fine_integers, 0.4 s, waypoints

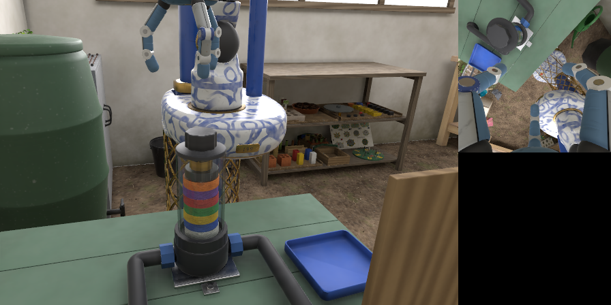R 408 -133 310, 1 0 -100, -98 -18 -1, 99, tips 0 -58 146, 50 28 147, -50 29 146. Base. Camera 978 -230 386, -89 26 -37, 27 96 3
40828,-13315,30962,-24097,20100,-173,9937,0,-5765,14637,5012,2820,14681,-4993,2933,14642,0,0,0

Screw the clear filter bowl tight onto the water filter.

38301,-13288,31482,-24164,20130,-39,10011,0,-5775,14627,5054,2853,14677,-5046,2949,14626,2,-3,0
